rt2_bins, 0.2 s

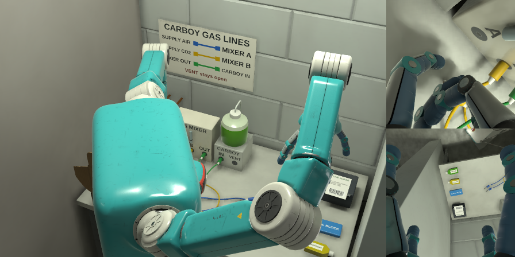R 362 -211 708, 0 0 -100, 0 100 0, 126, tips 0 -73 123, 72 0 123, 0 72 123, -72 0 123. L 135 584 50, 25 38 -89, 49 74 46, 0, tips 0 -23 79, 18 0 123, 0 6 96, -18 0 123. Base. Camera -12 -948 1426, 12 77 -63, 99 -16 -2

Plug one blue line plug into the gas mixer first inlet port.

0 128 128 128 128 128 128 0 128 128 128 128 128 128 128 128 128 128 128 128 127 124 132 128 128 126 255 128 128 128 128 128 128 128 128 128 128 128 128 128 128 128
